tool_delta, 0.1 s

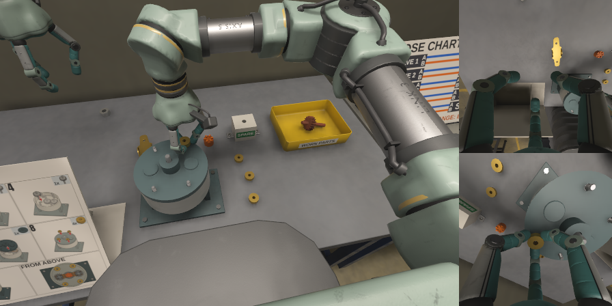R -105 402 346, 0 100 0, -93 0 -38, 21, tips 0 -18 146, 15 9 146, -17 9 146. L -372 279 428, 0 100 0, 76 0 65, 59, tips 0 37 147, 33 -19 147, -32 -19 147. Camera 569, 0 79 61, 100 0 0

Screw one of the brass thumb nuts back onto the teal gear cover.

R500500499500500567485t500514493i482493490m518489490 L500500500500500500499i500500500m500500500
